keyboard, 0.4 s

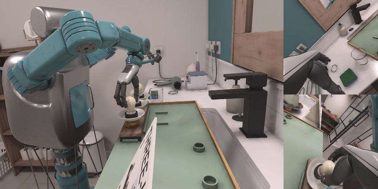R -65 217 671, 0 100 1, -63 0 -78, 52, tips 15 13 124, 24 80 125, 7 81 126. L -3 142 1178, 0 100 0, -99 0 11, 96, tips 15 12 123, 21 -106 124, 4 -106 125. Base. Camera 368, -3 28 96, 100 9 0

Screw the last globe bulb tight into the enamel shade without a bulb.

R> f1 e1 x2 thumb 0 3 0 index 0 -2 0 middle 0 -3 0
